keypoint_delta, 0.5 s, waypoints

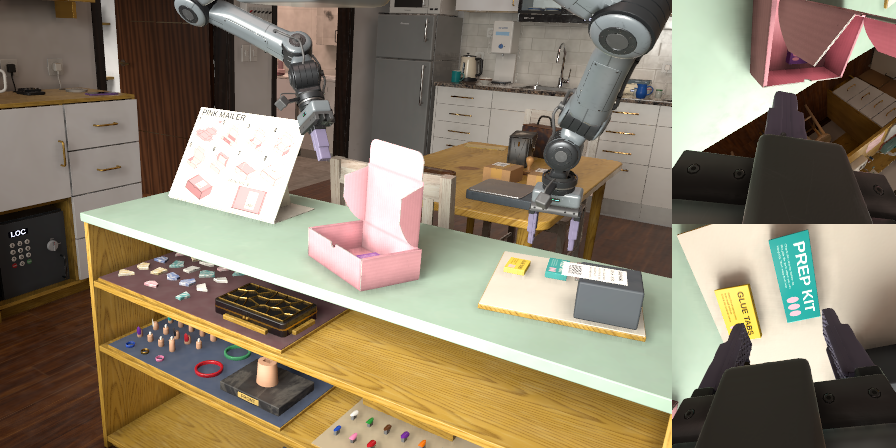R 484 413 1250, 9 98 19, 89 1 -45, 72. L -19 284 1440, 26 85 -46, 41 -53 -74, 0. Base. Camera 509, 1 30 95, 100 -4 0

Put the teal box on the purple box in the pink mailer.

R532521514497500497500500505 L500500500 B500500500
